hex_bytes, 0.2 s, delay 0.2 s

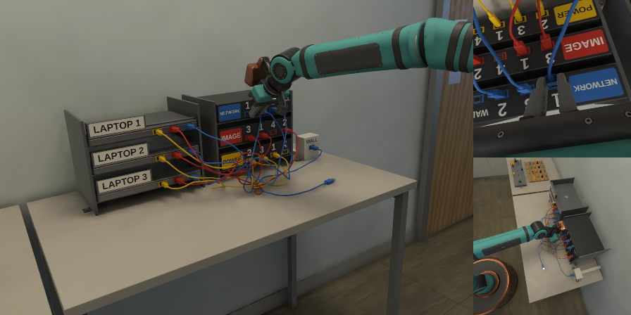R 49 245 1260, -40 68 62, -83 0 -55, 16. Camera 471, -1 30 96, 100 5 0

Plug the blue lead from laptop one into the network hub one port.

7A37FD856800800800FFF
